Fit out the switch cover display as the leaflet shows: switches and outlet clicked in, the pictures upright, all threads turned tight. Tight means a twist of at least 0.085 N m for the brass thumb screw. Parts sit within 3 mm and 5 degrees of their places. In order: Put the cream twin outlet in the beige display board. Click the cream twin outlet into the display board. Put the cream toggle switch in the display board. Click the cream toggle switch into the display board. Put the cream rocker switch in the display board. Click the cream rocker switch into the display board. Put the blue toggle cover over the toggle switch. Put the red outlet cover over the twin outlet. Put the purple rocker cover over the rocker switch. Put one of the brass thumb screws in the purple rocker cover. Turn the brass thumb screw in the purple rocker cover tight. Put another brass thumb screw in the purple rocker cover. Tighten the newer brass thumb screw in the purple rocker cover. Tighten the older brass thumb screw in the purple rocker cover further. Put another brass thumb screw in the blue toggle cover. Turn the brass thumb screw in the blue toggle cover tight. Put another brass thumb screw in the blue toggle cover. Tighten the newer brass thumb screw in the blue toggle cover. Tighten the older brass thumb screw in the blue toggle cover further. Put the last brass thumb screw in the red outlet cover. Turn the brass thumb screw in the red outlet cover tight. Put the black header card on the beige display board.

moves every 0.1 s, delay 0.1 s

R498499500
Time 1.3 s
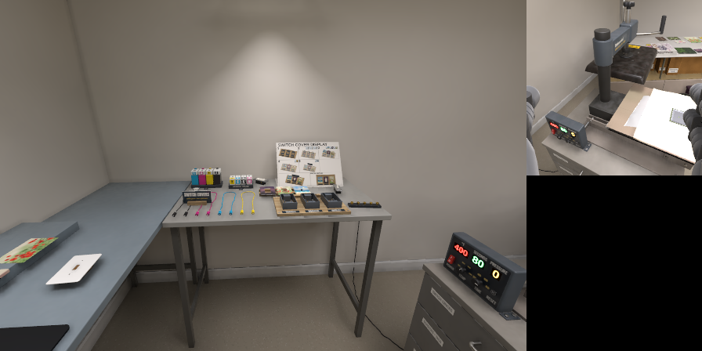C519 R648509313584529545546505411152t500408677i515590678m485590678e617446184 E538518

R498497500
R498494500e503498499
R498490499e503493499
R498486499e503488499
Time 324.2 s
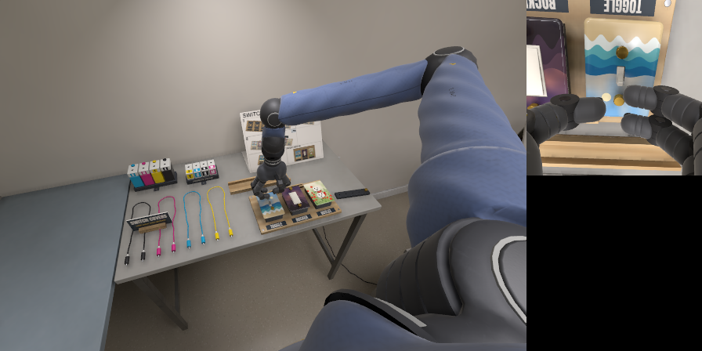C544 R506672400499600505407501464015t500480659i515518660m485518660e607549385 E468543

R501499494502453497500e505500498
R501499494502452497500e501496499
R501498493502452497500
R501498493502453497500
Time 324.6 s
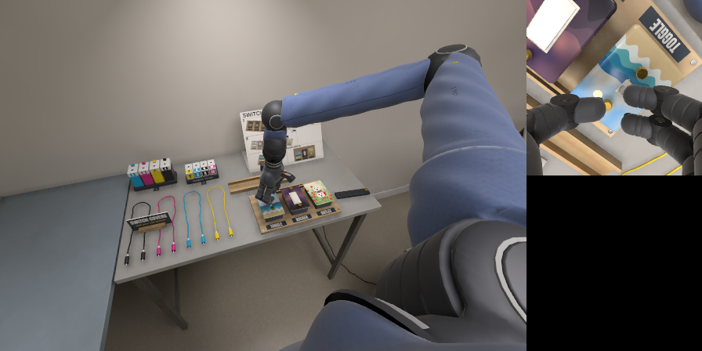C544 R507672397498600507454505411015t500480659i515518660m485518660e608548385 E468543

R502499493501453496500e502499499
R501499494501453496500e500496500
R500498494501453497500e501496499
R501498493501456497500
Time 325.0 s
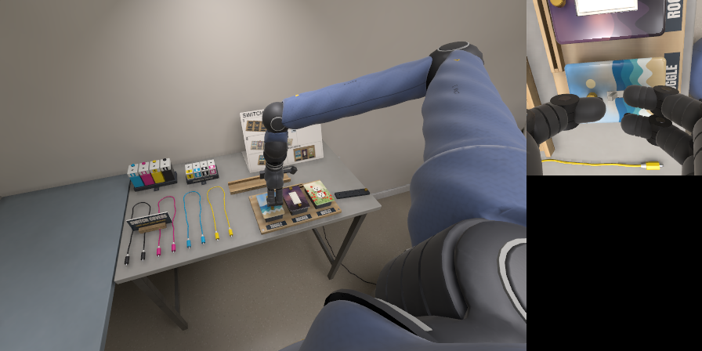C544 R507672395499600507523507403015t500480659i515518660m485518660e608547385 E468543

R502499493501459497500
R501499494500458497500
R501499494500455497500
R501499494500454497500
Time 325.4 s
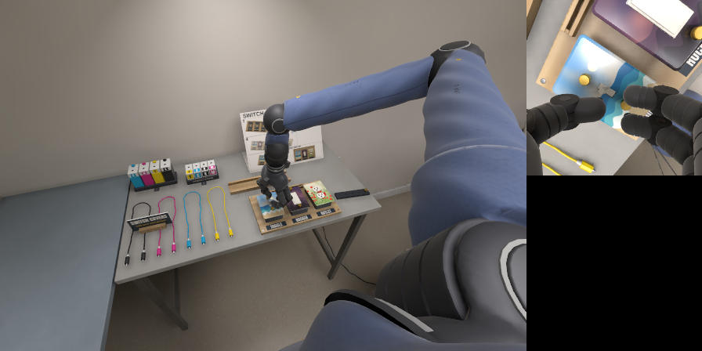C544 R508672393499600506577505437015t500480659i515518660m485518660e608546385 E468543

R501499494500453497500
R501500494500453497500
R501500493500453497500e502500499
R501500493499453497500e500497500
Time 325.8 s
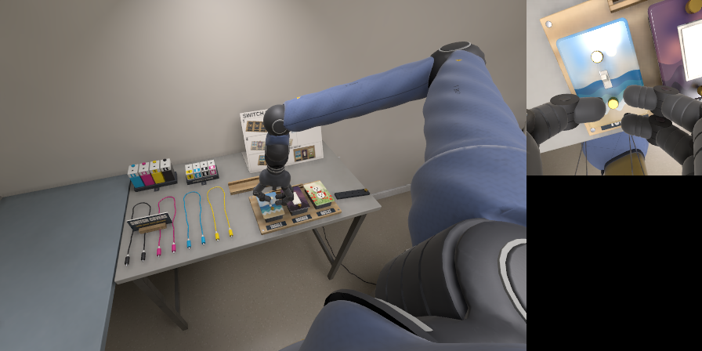C544 R509672391499600505600501502015t500480659i515518660m485518660e609547385 E468543

R501499494498452498500e501497499
R500499494498455498500e501497500
R501500494499459498500e502498500
R501500495499466499500
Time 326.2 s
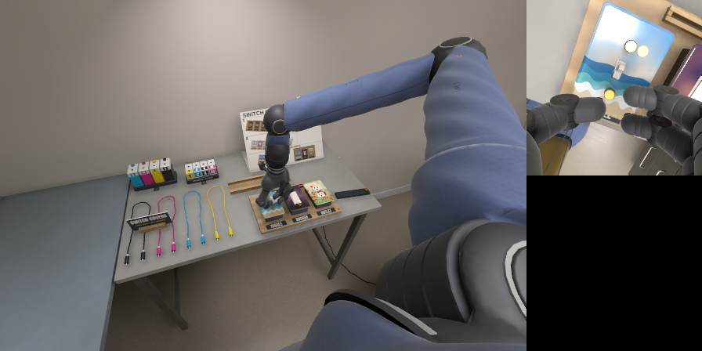C544 R509672389500600502575499566015t500480659i515518660m485518660e608544385 E468543

R501501496499474499500
R500505497499482500500
R500510498500488500500
R500509498500493500500
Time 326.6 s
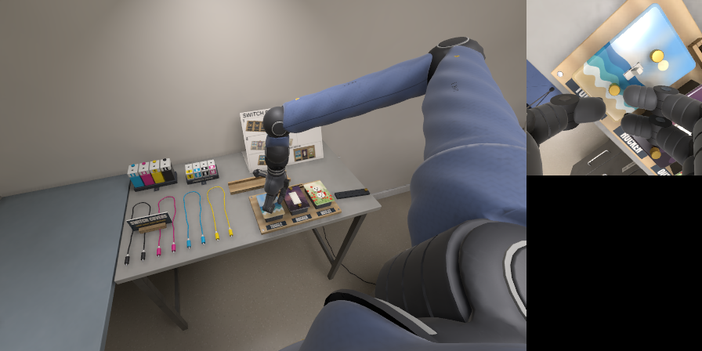C544 R509674387500600500542500591015t500480659i515518660m485518660e607545385 E468543

hold
hold
hold
hold
R501504499
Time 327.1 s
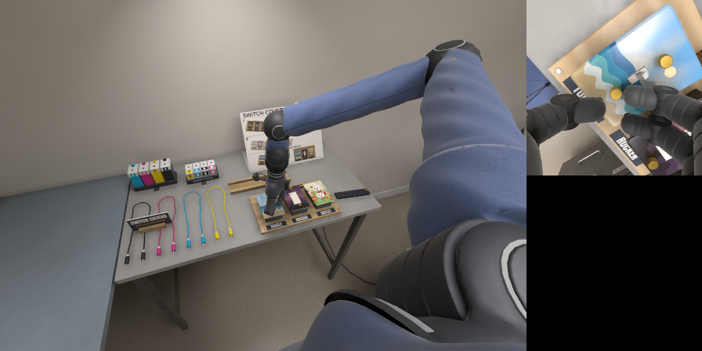C544 R510677387500600500536500593015t500480659i515518660m485518660e607546385 E468543

R501509499
R501510499
R501507499
R500503498
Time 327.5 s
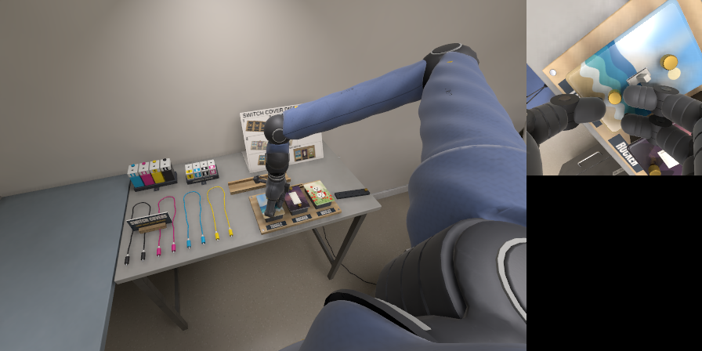C544 R510681387500600500536500593015t500480659i515518660m485518660e607548386 E468543

R499500498
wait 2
Rt500504500i500495500m500496500
Rt500505500m500495500
Rt500505500i500494500m500495500
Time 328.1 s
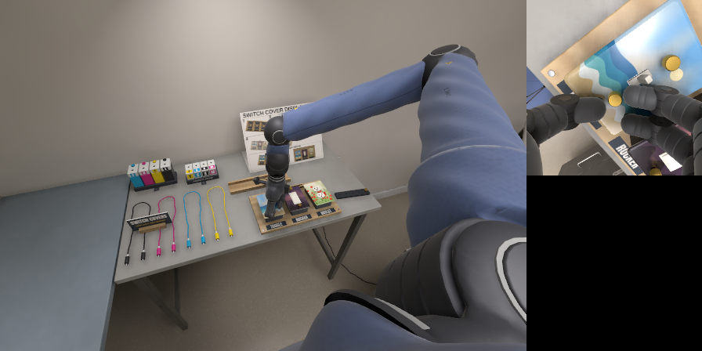C544 R510681387500600500536500593014t500481659i515517660m485517660e606548386 E468543

Rt500504500i500500499m500495500
Rt500499500i500500499m500495500
Rm500495500
Rt500500499m500500499
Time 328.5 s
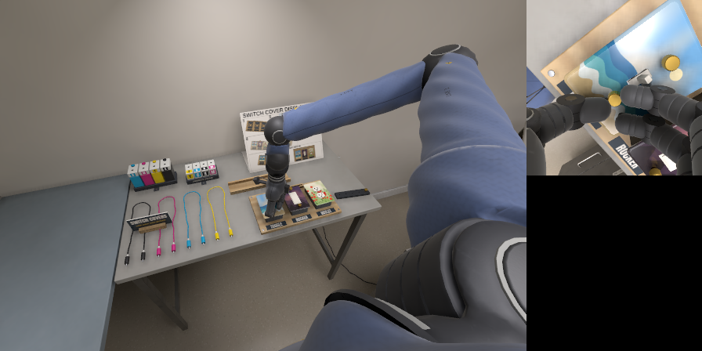C544 R510681387500600500536500593005t500485659i515515661m485511660e606548386 E468543

Rt500506497i500494497m500497498
Rt500510495i500491496m500495496
Rt500507497i500493497m500496498
R500498499500503500500t500508496i500492496m500497498
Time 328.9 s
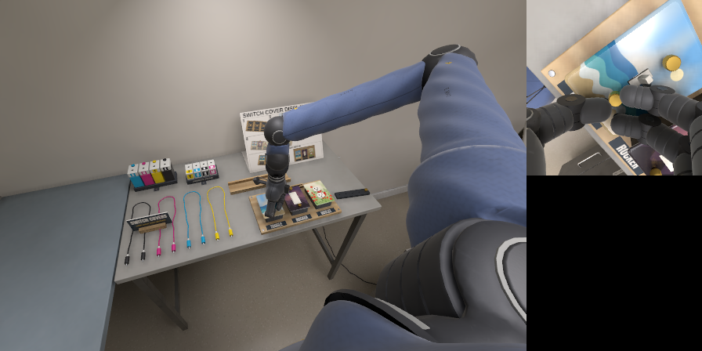C544 R510681387500600500536500593001t500486658i515514660m485506658e606548386 E468543

R499498498500519500500t500509495i500491496m500497499e502501499
R499498497500536500500t500510494i500490495
R498498497500545500500t500511493i500489494m500496498e500502500
R497499498500547500500t500512492i500487493m500496498
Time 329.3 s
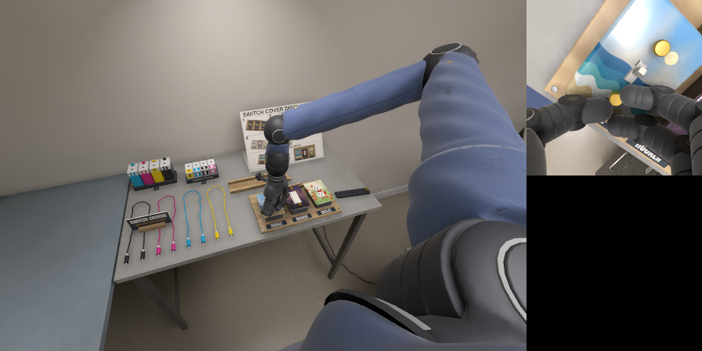C544 R510680387500600500566500575000t500487658i515514660m485503656e607548386 E468543

R497499498501547500500t500514490i500486492
R497498499501548500500m500497498
R497498500500548500500t500516490i500484492m500495498e500503500
R498498500500537500500
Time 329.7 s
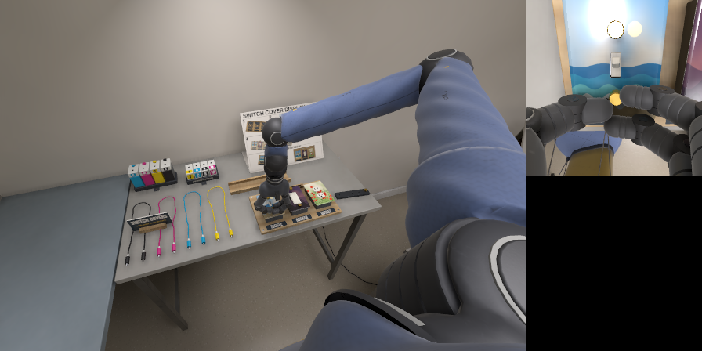C544 R508682386500600500599500514000t500487658i515514660m485501655e606551386 E468543

R500498500500518500500
hold
hold
R501499500501502499500t500512492i500488494m500497498
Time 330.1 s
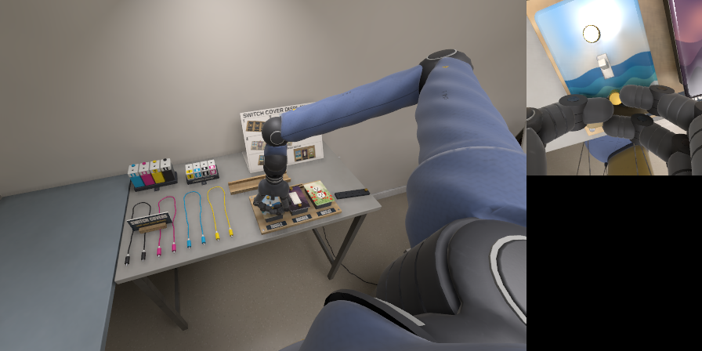C544 R508681386499600499600501490000t500488659i515514660m485500656e606551386 E468543

R501499501501500499500t500504497i500496498m500499499
R502499501501483499500t500499500i500501500m500501500
R504499501501464499500t500498500i500502500m500502500
R504499501501455500500t500497500i500503500m500504500e503496498
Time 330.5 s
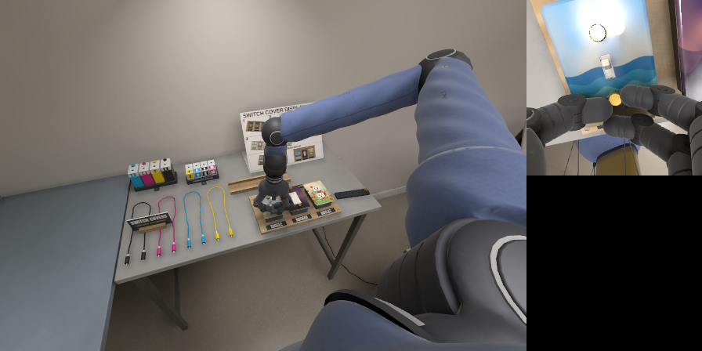C544 R508681386500600500600500500000t500487659i515515661m485500656e606551387 E468543

R503499500500453500500t500496500i500504500m500505500e504496498
R503498500500452500500t500495500m500512503
R502498501500452499500t500495500i500500499m500512504e503498499
R502498501501453500500t500499500m500510504e501495499
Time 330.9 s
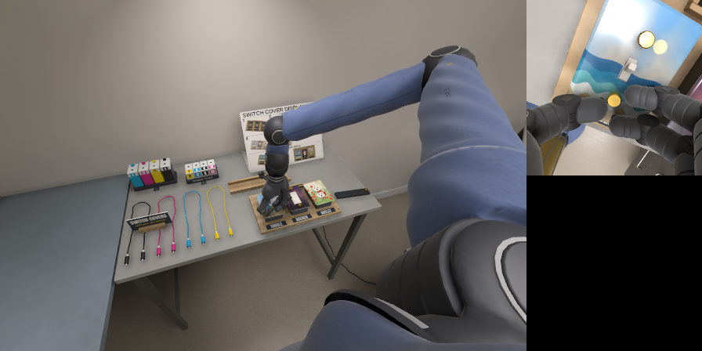C544 R510681387500600500571500571010t500481659i515519661m485508657e607549386 E468543

R501499501501464500500t500507500i500494500m500498503
R500498500500483500500i500495500m500496501
Ri500495500m500495500
R499498499500500500500t500500499i500499499m500499499
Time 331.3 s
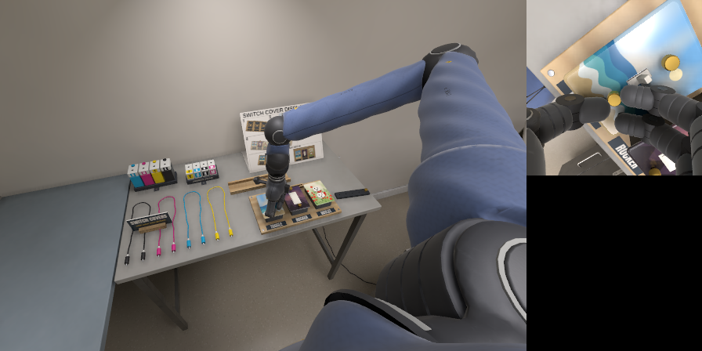C544 R510681387500600500536500593005t500485659i515515661m485511660e606548386 E468543

Rt500505496i500495497m500496497
Rt500511492i500490494m500492495
Rt500516489i500487492m500488493
Rt500515490i500487493m500491495
R499498499501510500500t500516490i500485492m500494497
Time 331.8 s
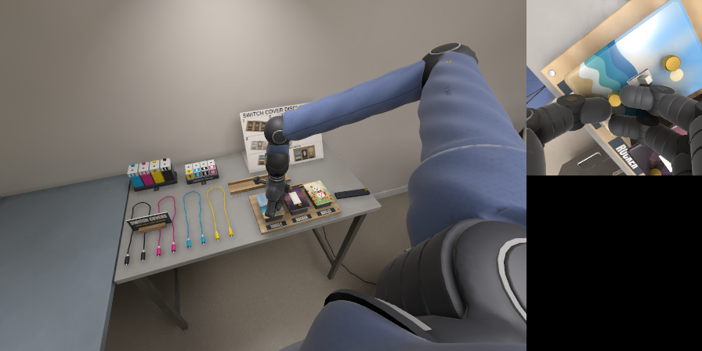C544 R510681387500600500536500593000t500486658i515514660m485503656e606548386 E468543

R499498498501529500500m500496499
R498497497500542500500t500515491i500485493e503504499
R497497497500547500500i500485493m500495498
R497497498500548500500e500503500
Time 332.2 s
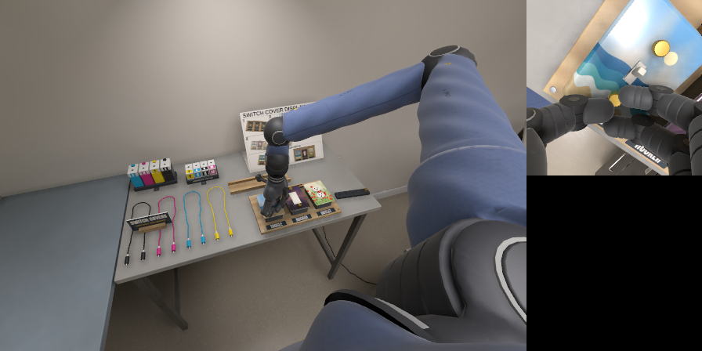C544 R510681387500600500566500575000t500488658i515513659m485500655e606549386 E468543

R496498499500547500500
R495498500500547500500
R496498501500545500500e501503500
R497498502500529501500
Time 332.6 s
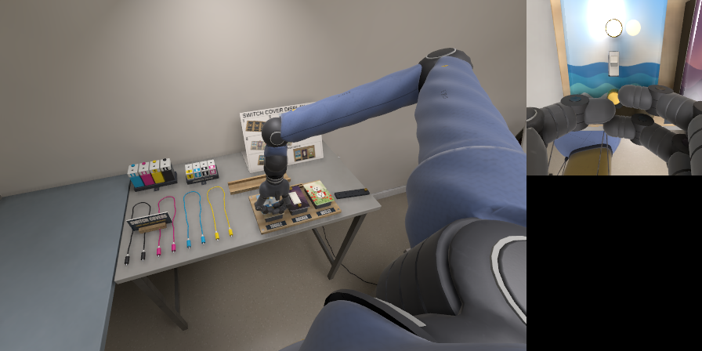C544 R509681386501600500599499515000t500489658i515513660m485500656e605551387 E468543

hold
R499497503500502500500
hold
Rt500510494i500489495m500496498
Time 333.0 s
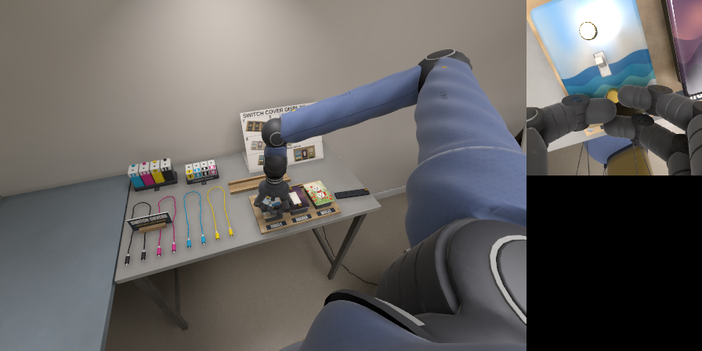C544 R508682386500600500599500490000t500490658i515512660m485501656e605551387 E468543

Rt500503498i500496498m500499499
Rt500499500i500501500m500501500
Rt500498500i500502500m500502500
Rt500497500i500503500m500503500
Rt500496499i500503499m500505500
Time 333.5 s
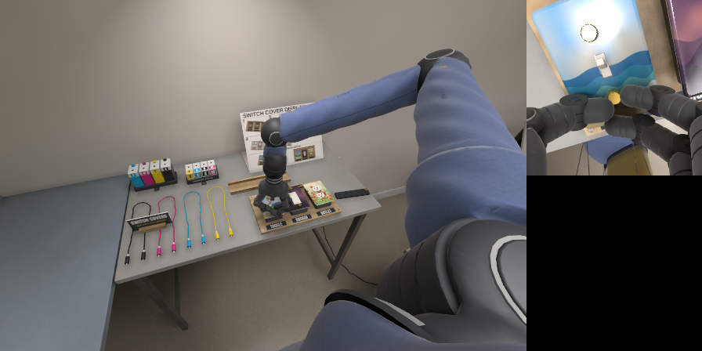C544 R508681386500600500599500490000t500488659i515515660m485502656e605551387 E468543

Rt500493499i500506499m500512502
Rt500493500m500512503
Rt500494500i500501500m500510503
Rt500499501i500498501
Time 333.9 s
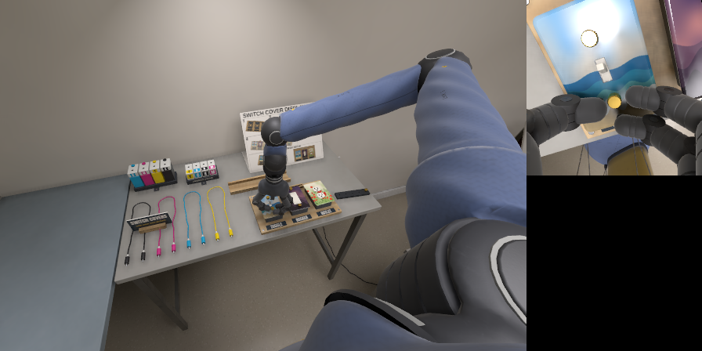C544 R508681386500600500599500490013t500480658i515520660m485513658e605551386 E468543

R500496498m500503502
R500488498i500498500m500502501
R501479499t500498500i500502500m500504501
R508475501502500500500
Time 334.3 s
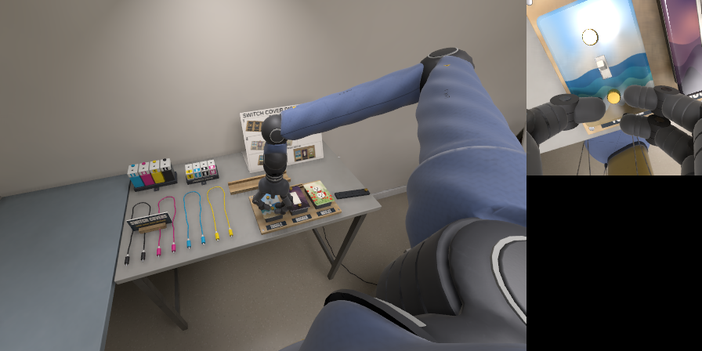C544 R508678386500600500599500490015t500480659i515518660m485517660e606550386 E468543

R517478503505499500500m500503500
R528484506508498500500
R537489510510497500500e541500475
R545492511511497499500
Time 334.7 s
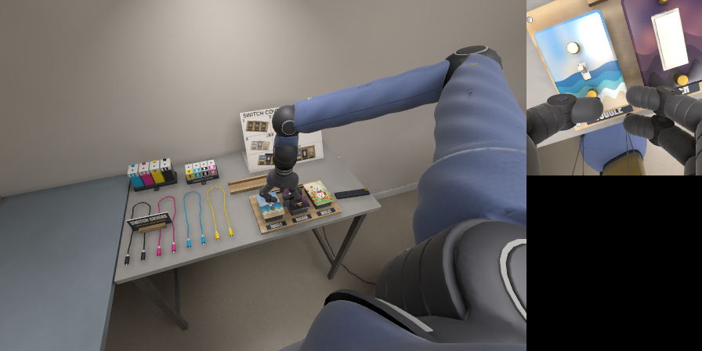C544 R517670389499600509600501492020t500478659i515520660m485520660e616548381 E468543

R549493513512497499500
R552494514511496498500
R554494515509496497500
R554495516507497497500
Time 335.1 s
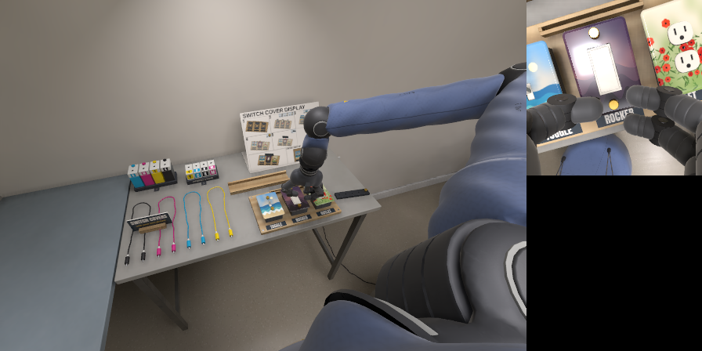C544 R539668396500597524600501498020t500478659i515520660m485520660e637551365 E468543

R555496516506497496500
R556497516504496495500
R555499516501496495500
R555501517499497496500e527515458
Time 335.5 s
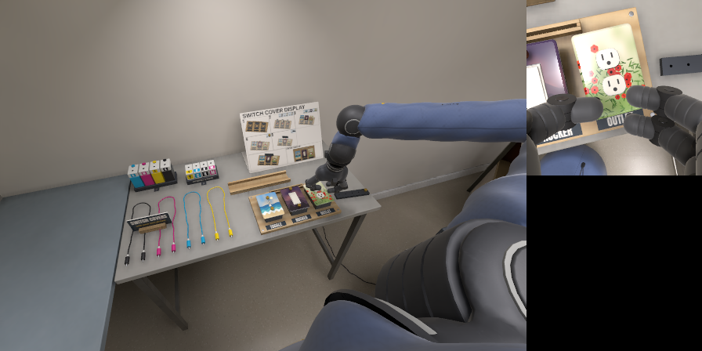C544 R563667404503595530600495504020t500478659i515520660m485520660e656558345 E468543

R555503517498497497500e524516461
R554507517496497498500e519514467
R554510516493497498500
R551513517491496499500
